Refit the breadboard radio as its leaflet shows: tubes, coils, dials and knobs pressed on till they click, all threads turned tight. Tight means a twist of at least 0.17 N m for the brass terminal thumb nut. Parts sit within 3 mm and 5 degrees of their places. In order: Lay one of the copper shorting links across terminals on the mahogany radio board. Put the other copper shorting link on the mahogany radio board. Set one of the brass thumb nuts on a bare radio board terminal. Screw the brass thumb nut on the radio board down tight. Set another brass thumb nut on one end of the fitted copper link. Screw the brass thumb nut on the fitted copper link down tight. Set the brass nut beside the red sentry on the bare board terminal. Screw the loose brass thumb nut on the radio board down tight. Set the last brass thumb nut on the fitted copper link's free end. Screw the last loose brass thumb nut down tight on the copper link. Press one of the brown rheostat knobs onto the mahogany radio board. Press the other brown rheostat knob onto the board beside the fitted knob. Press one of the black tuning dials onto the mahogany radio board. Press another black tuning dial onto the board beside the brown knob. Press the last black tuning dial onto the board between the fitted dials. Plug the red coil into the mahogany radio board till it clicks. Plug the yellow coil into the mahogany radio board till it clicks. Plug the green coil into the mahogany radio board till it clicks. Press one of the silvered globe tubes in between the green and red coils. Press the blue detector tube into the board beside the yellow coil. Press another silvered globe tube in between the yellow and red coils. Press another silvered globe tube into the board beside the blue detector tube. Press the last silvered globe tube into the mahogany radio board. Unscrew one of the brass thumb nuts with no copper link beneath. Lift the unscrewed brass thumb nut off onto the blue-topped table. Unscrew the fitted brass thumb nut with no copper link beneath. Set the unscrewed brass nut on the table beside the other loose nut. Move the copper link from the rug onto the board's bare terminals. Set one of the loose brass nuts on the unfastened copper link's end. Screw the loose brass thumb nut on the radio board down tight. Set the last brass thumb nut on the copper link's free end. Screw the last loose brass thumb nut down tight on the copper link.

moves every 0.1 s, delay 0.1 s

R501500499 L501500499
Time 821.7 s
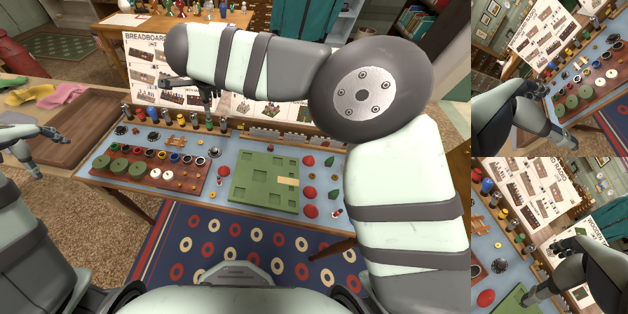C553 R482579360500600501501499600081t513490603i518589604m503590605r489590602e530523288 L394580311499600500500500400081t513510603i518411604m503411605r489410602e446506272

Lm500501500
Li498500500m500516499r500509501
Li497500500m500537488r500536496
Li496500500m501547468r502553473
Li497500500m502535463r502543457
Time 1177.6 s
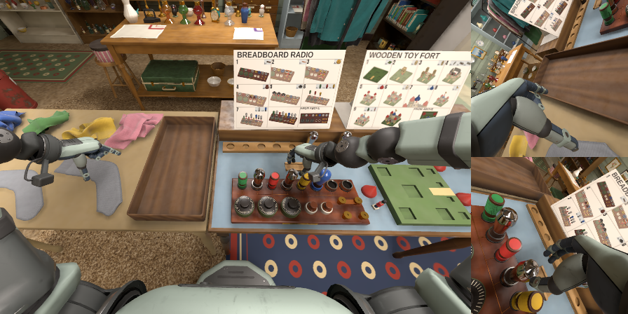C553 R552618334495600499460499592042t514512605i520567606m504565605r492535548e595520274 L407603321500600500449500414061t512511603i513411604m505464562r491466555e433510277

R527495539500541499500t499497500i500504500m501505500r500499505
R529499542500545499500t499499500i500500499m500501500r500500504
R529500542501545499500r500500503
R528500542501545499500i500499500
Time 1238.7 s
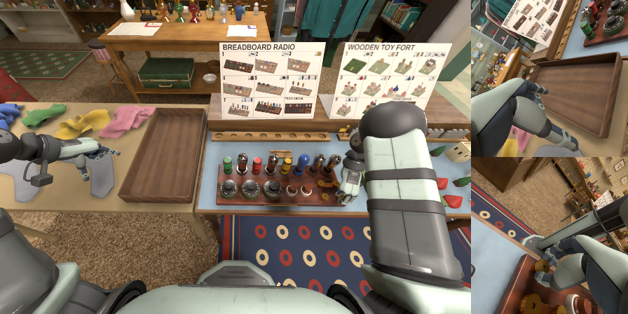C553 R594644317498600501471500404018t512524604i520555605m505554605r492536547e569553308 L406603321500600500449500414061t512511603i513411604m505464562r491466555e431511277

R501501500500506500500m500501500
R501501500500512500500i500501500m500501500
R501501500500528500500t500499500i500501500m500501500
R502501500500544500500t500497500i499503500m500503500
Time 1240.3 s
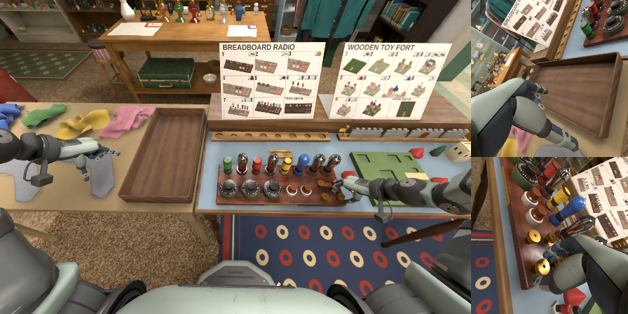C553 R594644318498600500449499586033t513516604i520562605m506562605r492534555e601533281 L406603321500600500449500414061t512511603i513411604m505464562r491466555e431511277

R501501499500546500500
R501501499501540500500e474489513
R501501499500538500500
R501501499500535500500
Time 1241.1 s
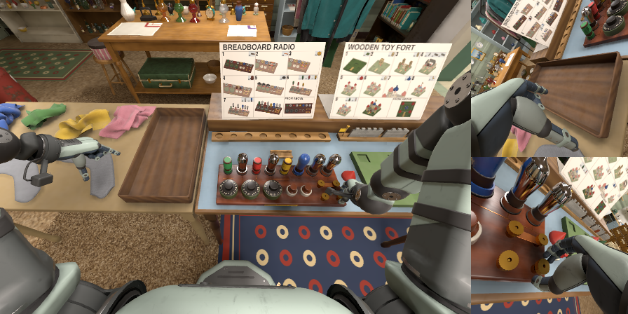C553 R594644317498600500564501576033t513516604i520562605m506562605r492534555e568528296 L406603321500600500449500414061t512511603i513411604m505464562r491466555e431511277

R501501500500540499500
R501501500500546499500
R501501499500551500500
R501500499500553500500
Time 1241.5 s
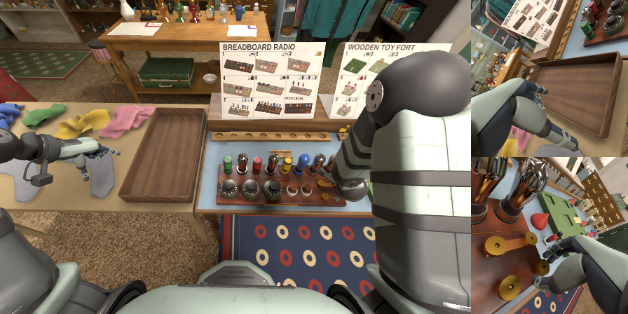C553 R594644317498600500594502534033t513516604i520562605m506562605r492534555e555531299 L406603321500600500449500414061t512511603i513411604m505464562r491466555e431511277

R500501499500546500500
R500501499500527500500
R500501499500510500500
hold
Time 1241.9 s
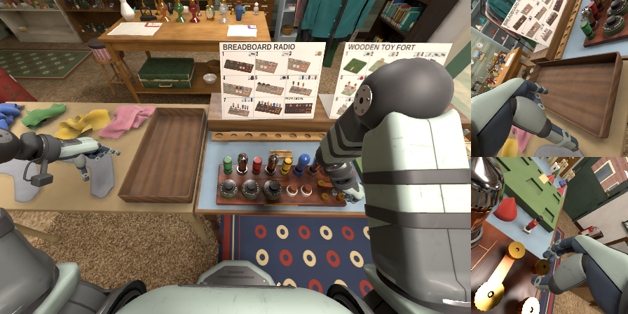C553 R594644317498600500597502474033t513516604i520562605m506562605r492534555e554533300 L406603321500600500449500414061t512511603i513411604m505464562r491466555e431511277

hold
R501501499500499500500t500502500i500498500m500498500
R501501499500498500500t500506500i500495500m500494500
Rt500509500i500492500m500491500
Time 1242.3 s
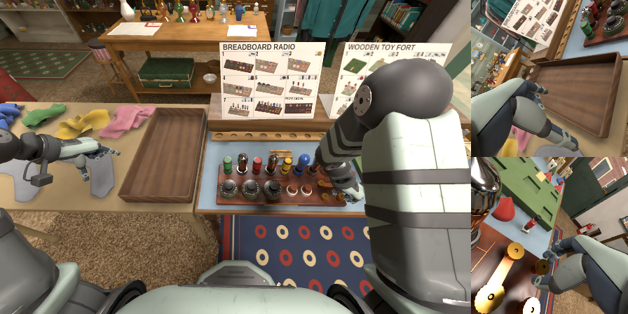C553 R594644317499600500596501473031t513517604i520561605m506561605r492534555e554533300 L406603321500600500449500414061t512511603i513411604m505464562r491466555e431511277

Rt500510500i500490500m500495500
Rt500503500i500496500m500495500
Rt500502499i500499499m500498499
Rt501509497i499496498m499495498r500500498
R501502499500496500500t502517495i499493498m499493497
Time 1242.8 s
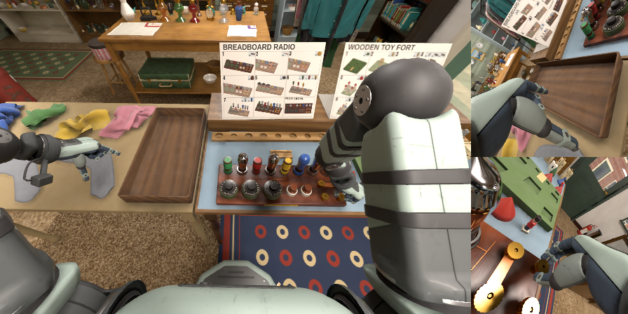C553 R594643317499600500597501474020t513522605i520555606m506554605r492534555e554533300 L406603321500600500449500414061t512511603i513411604m505464562r491466555e431511277

R502501499500478500500t501515495r500500497
R502501499500459500500t501515496i499493498
R502501499500449501500t501513496m500495498r500500498
R502501499500447501500t501515496i499493498m500494498r500500498
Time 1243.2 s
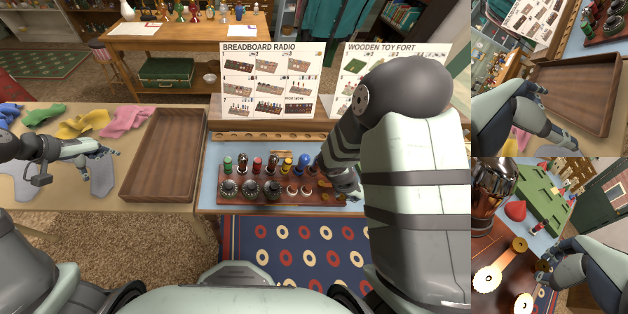C553 R594644317499600500600501504017t513524604i520555605m505553605r492534552e553532300 L406603321500600500449500414061t512511603i513411604m505464562r491466555e431511277

R502501500501453500500t501517495i499492498m500493498r500500498
R502501500501460500500t500518494m500493497r500500498e529492493
R502501500500464501500r500500498
R501501500500466501500r500500498
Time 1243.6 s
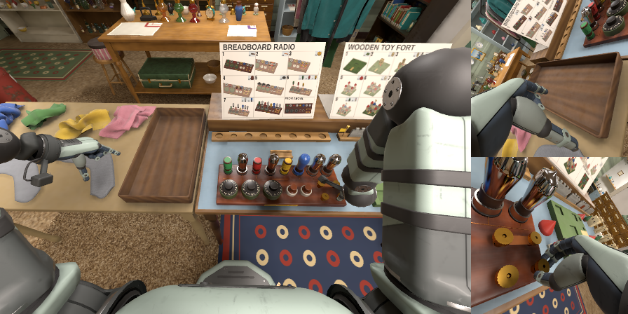C553 R594643317499600500575501566017t514524604i520555605m505553605r492534550e563529297 L406603321500600500449500414061t512511603i513411604m505464562r491466555e431511277

R502501500501467501500
R502501500501467500500
R501501500501465500500i498491497r500501499
R501501501500462500500
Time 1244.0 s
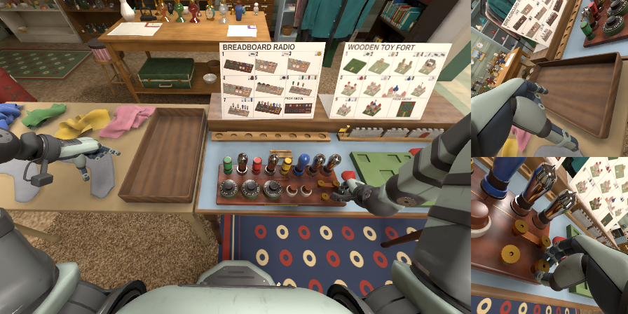C553 R594643317499600501536500593017t513524604i520555605m505553605r492534548e586527289 L406603321500600500449500414061t512511603i513411604m505464562r491466555e431511277

R501501501500459500500
R501501501501454501500
R501501501501449501500r499501499
R501501501500446500500
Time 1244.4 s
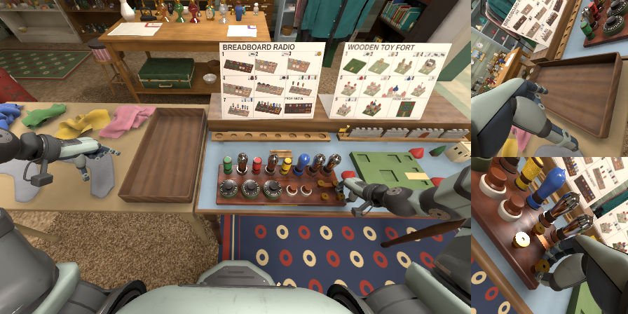C553 R594643318499600501479499598017t513524604i519554605m505553604r492535547e600530281 L406603321500600500449500414061t512511603i513411604m505464562r491466555e431511277

R501501501500445500500
R501501500500446500500
R500501500500445500500
R500501500500446500500
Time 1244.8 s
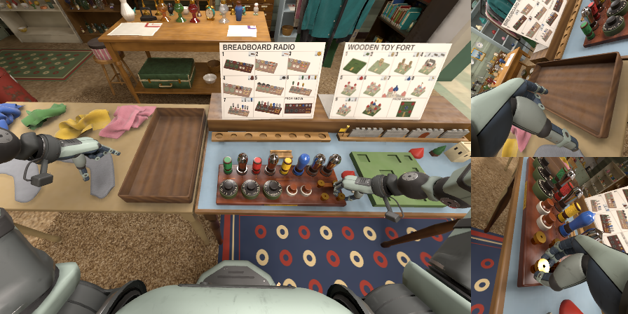C553 R594643318499600502416498554017t513524604i519555605m505553604r491536547e602537284 L406603321500600500449500414061t512511603i513411604m505464562r491466555e431511277

R500501500499445500500
R500501500499446500500t499517494m500494498
R500501500499446500500
R500501499500446500500
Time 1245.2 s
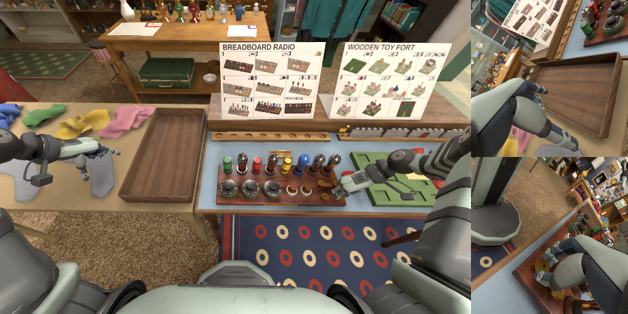C553 R594643318498600502402499479017t513524604i519555605m505553605r491536547e596545294 L406603321500600500449500414061t512511603i513411604m505464562r491466555e431511277

R500501499500446499500
R500501499500446499500
R500501499499450499500
R500501499499468500500
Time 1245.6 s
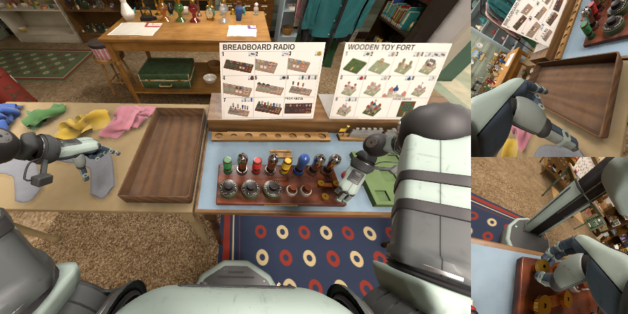C553 R594643318498600502446501416017t512524604i519555605m505554605r491536547e579551304 L406603321499600500449500414061t512511603i513411604m505464562r491466555e431511277

hold
hold
hold
Rt500513496i499493498m500494498
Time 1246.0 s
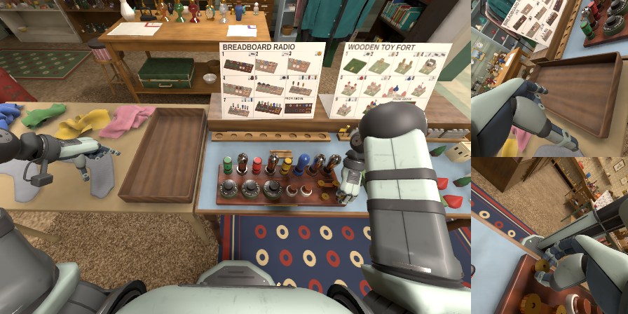C553 R594643317498600501471500404017t512524604i519555605m505553605r491536547e569553308 L406603321499600500449500414061t512511603i513411604m505464562r491466555e431511277

R501501499500502500500t500504499i500498499m500498499
R501501499500506500500t500499500i500501500m500501500
R501501500500513500500
R501501500500530500500i500501500m500501500
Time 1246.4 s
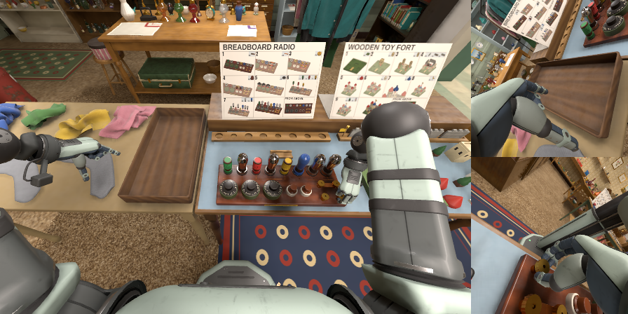C553 R594643317498600500468500405019t512523604i520556605m505554605r491536547e571553307 L406603321500600500449500414061t512511603i513411604m505464562r491466555e431511277

R502501500500547500500t500499500i500501500m500501500
R502501500500555500500t500497500i500503500m500503500
R502501500500556500500t501494500i500506500m500507500r500499502
R501501500500557500500r500498505
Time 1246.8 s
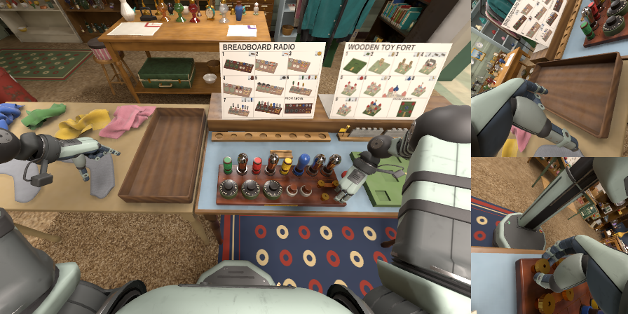C553 R594643318499600501414499449025t512521604i520559605m505557605r491536547e593547297 L406603321500600500449500414061t512511603i513411604m505464562r491466555e431511277

R501501499500556500500t500497500i500503500r501498505
R502501499500556500500i500500501r501499505
R502500499501555500500i500499500r500500504
R502501499501556500500r500500503
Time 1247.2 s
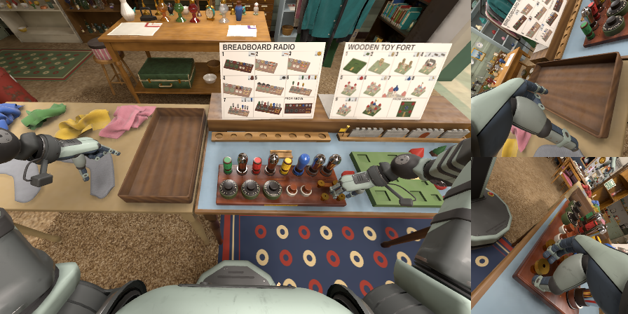C553 R594643318498600500402498518033t512517604i520563605m505562605r492534552e599541289 L406603321500600500449500414061t512511603i513411604m505464562r491466555e431511277

R501501499500556500500
R502501499500556500500r500500501
R502501499500556500500
R502501498500557500500
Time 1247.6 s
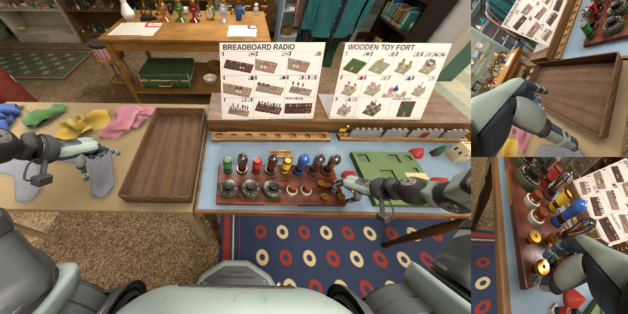C553 R594643318498600501446499584033t512516604i520561605m505562605r492534555e602533281 L406603321500600500449500414061t512511603i513411604m505464562r491466555e431511277

R501501499500555499500e478485508
R501501499500547499500
R501500500500538500500
R501501499500534500500
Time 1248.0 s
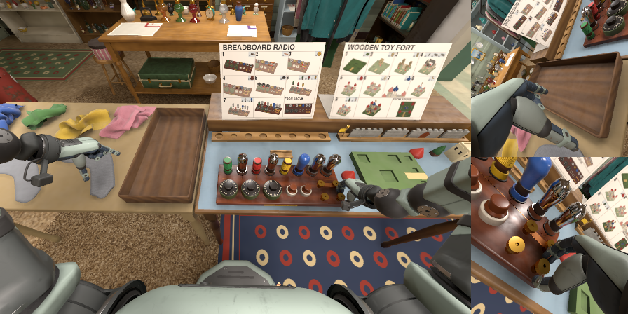C553 R594644317498600500520500598033t512516604i520562605m505562605r492534555e594528283 L406603321499600500449500414061t512511603i513411604m505464562r491466555e431511277

R501501500500533500500
R501501500500534500500
R501501499500534500500
R501501499500536499500
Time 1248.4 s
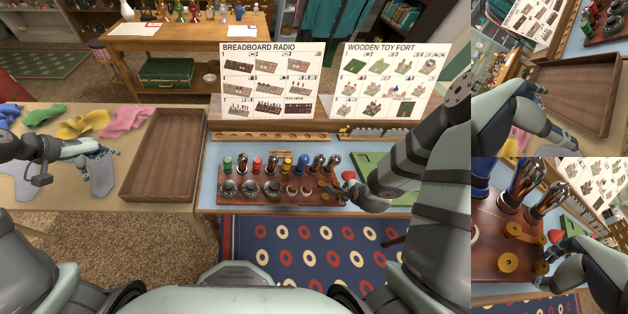C553 R594644317498600500564502577033t512516604i520562605m505562605r492534555e573527294 L406603321499600500449500414061t512511603i513411604m505464562r491466555e431511277

R501501500500545499500
R501501500500553499500
R500501499500557500500
R500501499500550500500
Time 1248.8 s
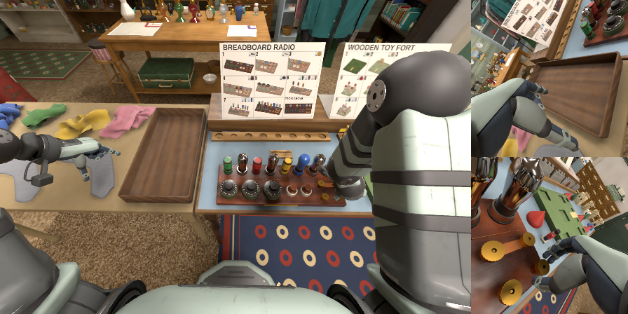C553 R594644317498600500597502525033t512516604i520562605m505562605r492534555e555531299 L406603321500600500449500414061t512511603i513411604m505464562r491466555e431511277

R500501499500530500500
R501501499500511500500
hold
hold
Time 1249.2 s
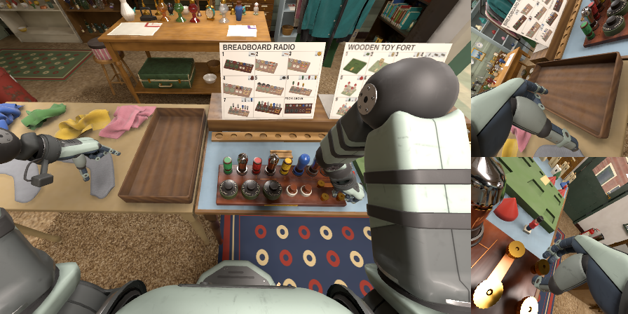C553 R594644317498600500598502478033t512516604i520562605m505562605r492534555e555533300 L406603321500600500449500414061t512511603i513411604m505464562r491466555e431511277

R501501499500499500500t500502500i500498500m500498500
R501501499500498500500t500505500i500495500m500494500
Rt500508500i500492500m500491500
Rt500510500i500495500m501495500
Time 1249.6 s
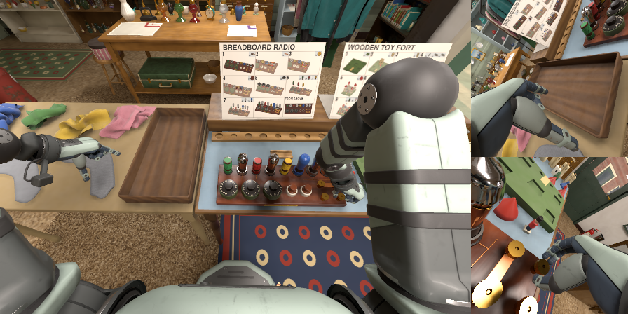C553 R594644317499600500598501479026t512519604i520558605m505559605r492534555e555533300 L406603321500600500449500414061t512511603i513411604m505464562r491466555e431511277

Rt500503500i500496500m501495500
Ri500499499m500499499
Rt501509497i499495498m500495498r500500498
R501502499500496500500t502512496i499494498
R502501499501477500500r500500497
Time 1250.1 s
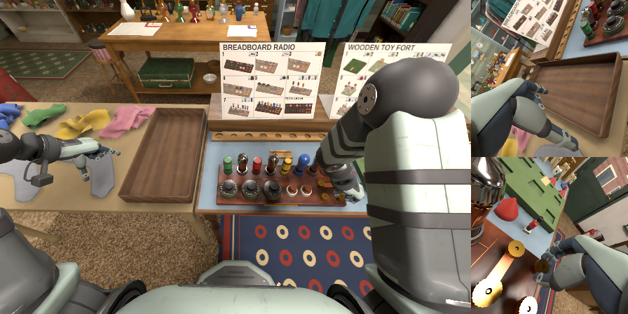C553 R594644317499600500598501479020t512522604i520555605m505554605r492534555e555533300 L406603321500600500449500414061t512511603i513411604m505464562r491466555e431511277

R502501500501457500500t501512497i499493499m499495498
R502501500500447500500t501513497r500500498
R502501500500447500500t501515496i499492498m500494498r500500498
R502501500501454501500t501516495i499491497r500500498e526491493
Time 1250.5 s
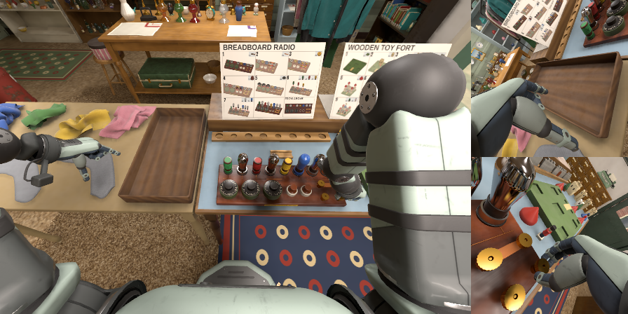C553 R594644317499600500592501540018t513524604i520555605m505553605r492534552e559530298 L406603321500600500449500414061t512511603i513411604m505464562r491466555e431511277

R501501500501462501500t502517495i499490497m500493498r500500498
R501501500500466500500r500501498
R501501500500466500500t502516495i499491497m500494497r500501498
R501501500500467500500t502511497i499493498m500496498r500501498
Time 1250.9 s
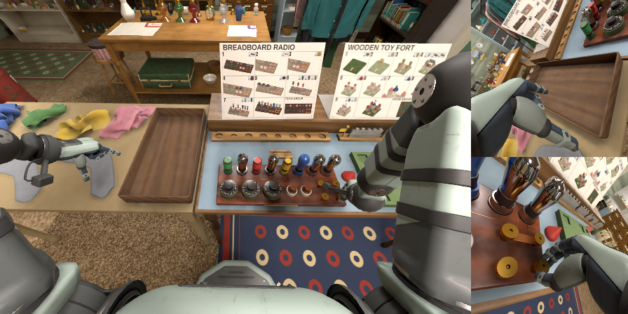C553 R594644317498600500562501579017t512524604i520555605m505552605r492534549e571527295 L406604321500600500449500414061t512511603i513411604m505464562r491466555e431511277

R501501500500466500500
R501501500500463500500r500501499
R501501500501459500500
R501501500501455500500t502513496r500501499
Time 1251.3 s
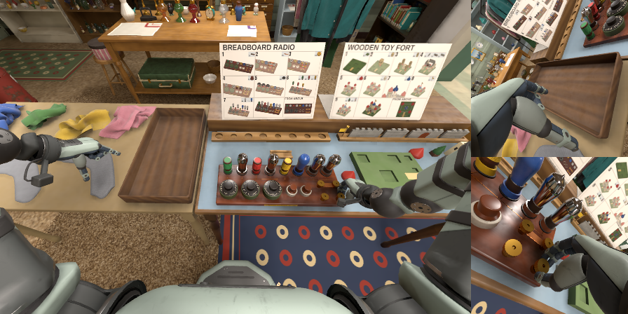C553 R594643318499600500517500599018t512523604i520555605m505553605r492535547e593528284 L406604321500600500449500414061t512511603i513411604m505464562r491466555e431511277

R500501500501450500500t502514496i499492498m500495498
R500501500500447500500t502516495i498491497m500494498
R500501500500446500500t502517495
R500501499500449501500t502518495i498489497m499493498
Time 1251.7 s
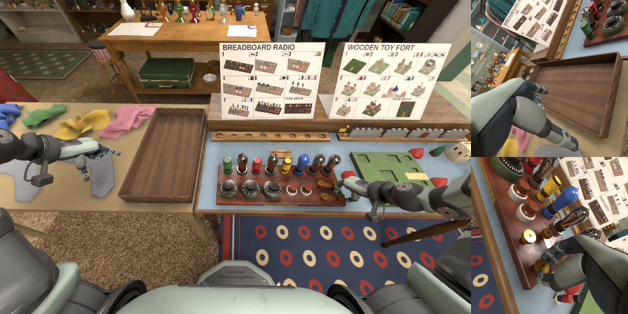C553 R594643318499600501449499586017t512524604i520555605m505552605r492536546e602533280 L406603321500600500449500414061t512511603i513411604m505464562r491466555e431511277

R501501499500467501500
hold
Rt502515496i499490497m500494498
Rt501512496i499491497m501496498
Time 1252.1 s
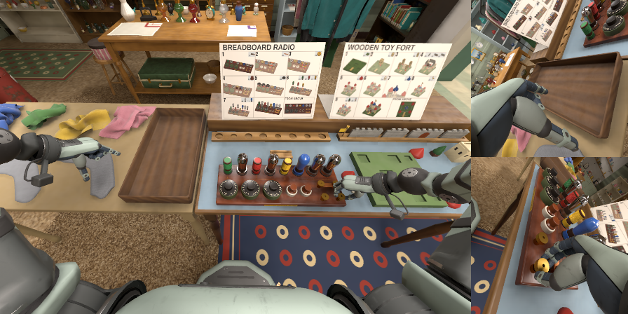C553 R594643318498600501414498551017t513524604i520555606m504552605r492536546e602537284 L406604321500600500449500414061t512511603i513411604m505464562r491466555e431511277

hold
R501500499
R500498499500500500500i499492498
R501497499
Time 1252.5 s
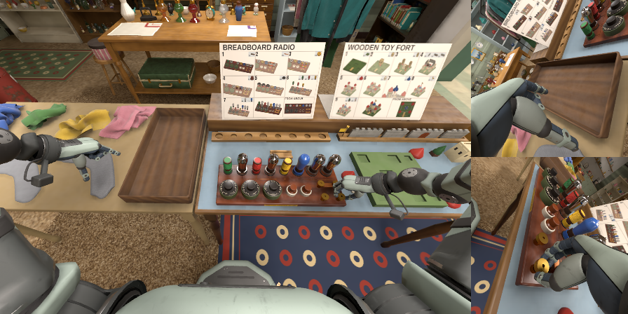C553 R594643318498600501415498552017t512524604i520555605m506552605r492536546e602537284 L406604321500600500449500414061t512511603i513411604m505464562r491466555e431511277

R501496499
R501493499
R501492499
R501495499
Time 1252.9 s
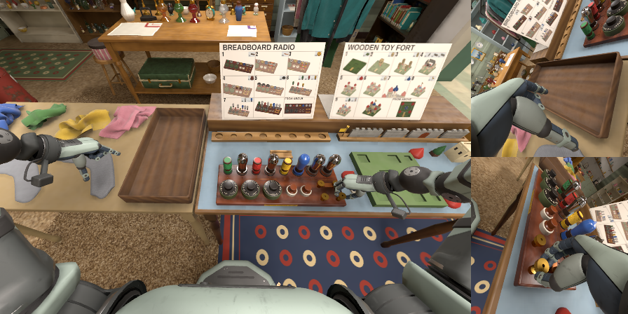C553 R594641318498600501414498552017t512524604i521555605m506553605r492536546e601535283 L406604321500600500449500414061t512511603i513411604m505464562r491466555e431511277

hold
R501501500
hold
hold
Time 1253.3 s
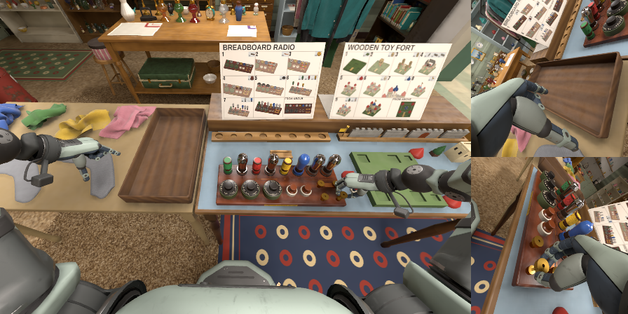C553 R594639318498600501414498552017t512524604i521555605m506553605r492536546e601534283 L406604321500600500449500414061t512511603i513411604m505464562r491466555e431511277

hold
R510499498500507500500
R521497497500514500500t503512497
R531497495500521500500
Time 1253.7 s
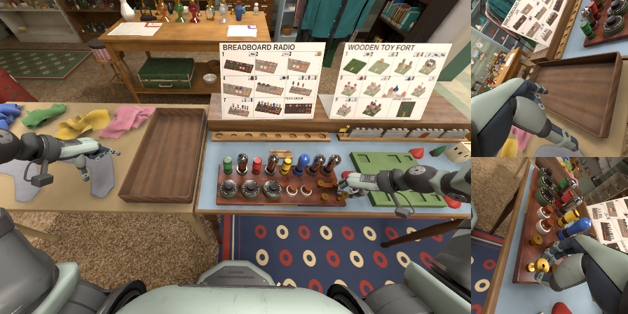C553 R598639318499600501420498560017t512524604i521555605m506553605r492536546e603533280 L406604321500600500449500414061t512511603i513411604m505464562r491466555e431511277

R538500494500526500500
R542506494500529500500
R542513494500531500500
R534522495500529500500
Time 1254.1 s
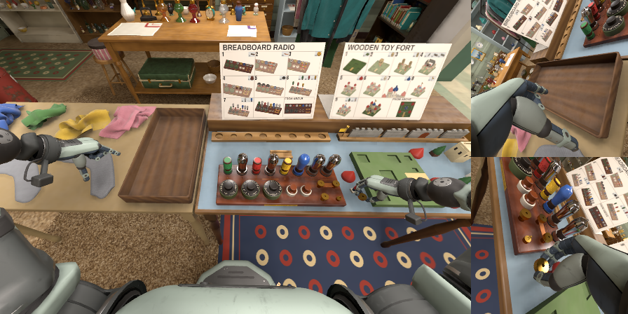C553 R612640316498600501445498584017t514523604i521555606m506552605r492536546e608534275 L406604321500600500449500414061t512511603i513411604m505464562r491466555e431511277

R524528496500525500500t501514496i498491497
R513528498500517499500t501515496i498490497
R505524499500509499500t501517495i498489497m499494498
R501516499t501518494i498488496
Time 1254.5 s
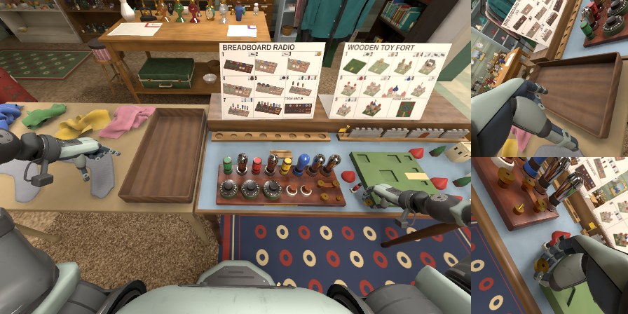C553 R620651315499600501475499597017t513524604i520555605m505552605r492536546e614542272 L406604321500600500449500414061t512511603i513411604m505464562r491466555e431511277

R501510499500501500500t501512497i498491497m500496499
hold
R500502500
hold
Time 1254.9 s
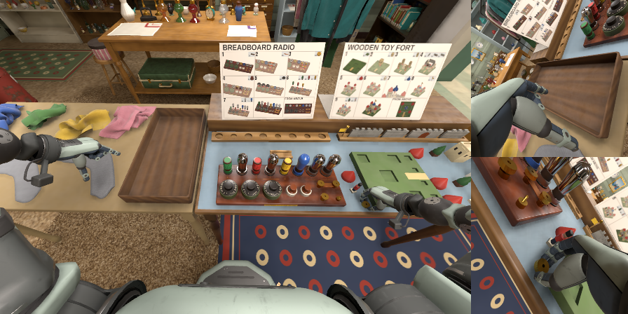C553 R621654315499600500476499597017t513523604i519555605m505552605r492536546e615544273 L406604321500600500449500414061t512511603i513411604m505464562r491466555e431511277

hold
Rt501510497i500494498m500497499
Rt500503500i500498500m500499500
Rt500499500i500501500m500501500
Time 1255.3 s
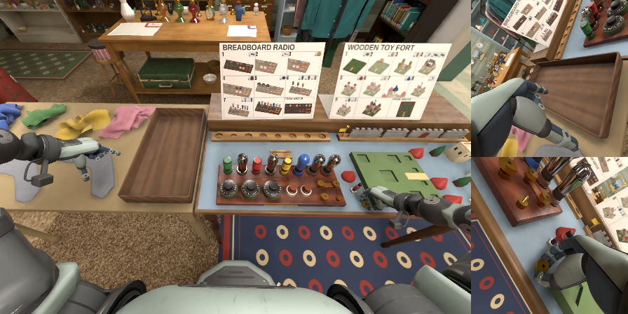C553 R620654315499600500476499597018t513523604i520555605m505552605r492536546e615544273 L406604321500600500449500414061t512511603i513411604m505464562r491466555e431511277

hold
Ri499501500m500501500
Rt500499500m500501500
Rt500497500i500503500m500503500
Rt500493500i500507500m500510500r500499503
Rt500493500i500508500m500510500r500499504
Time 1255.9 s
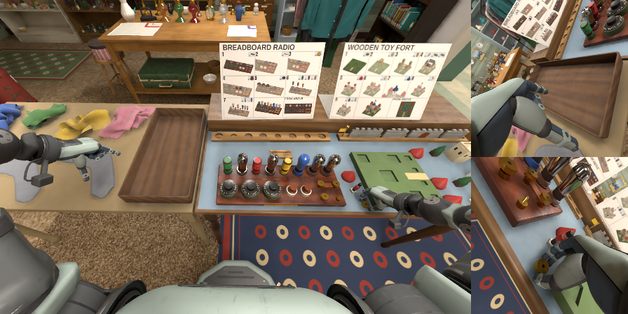C553 R620654315499600500476499597025t512519605i519558605m505555605r492536547e615544273 L406604321500600500449500414061t512511603i513411604m505464562r491466555e431511277

Rt500496500i500505500r500499504
Rr500499505
Rr500499504
Rr500499504
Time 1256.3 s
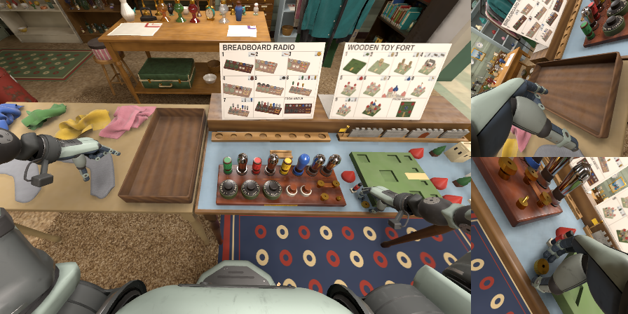C553 R620654315499600500476499597037t512514605i519564605m506564605r492534552e615544273 L406604321500600500449500414061t512511603i513411604m505464562r491466555e431511277

hold
R501501499
hold
R501499499
R501491499
R500481500501499500500
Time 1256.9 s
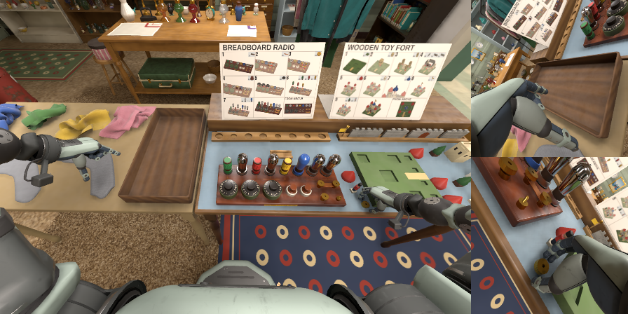C553 R620653315499600500476499597037t512514605i519564605m506564605r492534555e615544273 L406604321500600500449500414061t512511603i513411604m505464562r491466555e431511277

R497471500501493500500
R492465500500485500500
R480464501500480500500
R468469502500478501500
